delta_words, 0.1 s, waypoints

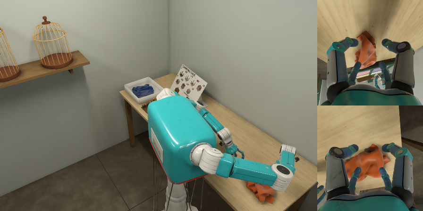R 706 1210 931, 10 99 7, -50 11 -86, 70, tips 0 -41 123, 42 0 123, 0 42 123, -41 0 123. L 489 1249 1086, 45 87 -22, 22 13 97, 69, tips 0 42 123, 42 0 123, 0 -41 123, -41 0 123. Base. Camera 1353, -1 59 81, 100 2 0

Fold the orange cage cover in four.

R left 11 up 14 near 14 tipaway 4 cw 4 tipleft 2i500500500m500500500r500500500 L right 7 down 17 near 9 tipaway 4 cw 2 tipleft 5 close 24t500487500i488500500m500512500r512500500 B498500498
